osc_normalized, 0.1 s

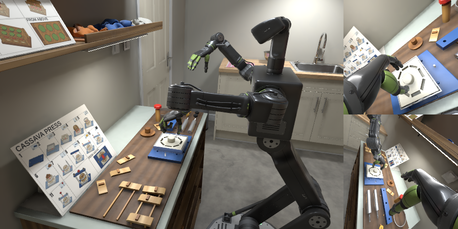R 388 -332 361, 16 22 -96, 56 78 27, 96, tips 15 -12 123, 21 106 124, 4 106 125, -13 107 122, -28 104 102. L 463 -3 110, 1 0 -100, -100 2 -1, 57, tips 15 -11 125, 24 -83 126, 6 -83 125, -10 -40 63, -22 -40 56. Base. Camera 161 1078 699, 25 -88 -40, -96 -27 0

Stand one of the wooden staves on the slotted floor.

[0.000, 0.000, 0.000, 0.000, 0.000, 0.000, -1.00, 0.000, 0.000, 0.000, 0.000, 0.000, 0.000, 0.000, 0.000, 0.000, 0.000, 0.000, 0.000, 0.000, 0.000, 0.000, 0.000, 0.000, 0.000, 0.000, 0.000, 0.000, -0.18, 0.000, 0.007, 0.000, -0.003, -0.011, 0.000, 0.000, 0.016, -0.002, 0.000, 0.000, 0.000, 0.000, 0.000, 0.000, 0.000, 0.000, 0.000]
